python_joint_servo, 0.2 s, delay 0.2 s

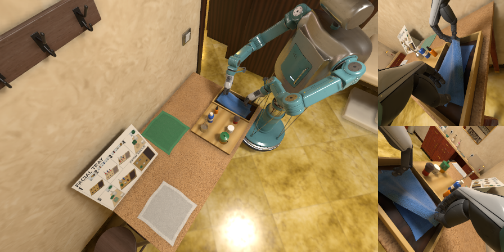R joints 35 20 -42 84 47 -61 -20, 498 -80 89, 0 0 -100, 59 81 0, 0, tips 17 42 122, 21 58 125, 6 57 125. L joints 74 13 -122 111 23 -84 123, 361 39 70, 0 0 -100, -100 -7 0, 29, tips 15 -25 124, 21 -69 125, 4 -69 125. Torso joints 408. Base. Camera 992 701 1223, -12 -45 -89, -97 24 1
right.servo_j([0.620, 0.352, -0.734, 1.469, 0.823, -1.069, -0.347])
right.gripper.move(0.000)
right.move_thumb(0.017, 0.042, 0.122)
right.move_index(0.021, 0.058, 0.125)
right.move_middle(0.006, 0.057, 0.125)
left.servo_j([1.290, 0.236, -2.127, 1.933, 0.401, -1.466, 2.150])
left.gripper.move(0.029)
left.move_thumb(0.015, -0.025, 0.124)
left.move_index(0.021, -0.069, 0.125)
left.move_middle(0.004, -0.069, 0.125)
torso.move(0.408)
base.move(0.000, 0.000, 0.000)

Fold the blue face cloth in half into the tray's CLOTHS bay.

right.move_thumb(0.021, 0.074, 0.104)
right.move_index(0.019, 0.033, 0.113)
right.move_middle(0.005, 0.044, 0.118)
left.servo_j([1.341, 0.263, -2.198, 1.964, 0.323, -1.307, 2.045])
left.gripper.move(0.030)
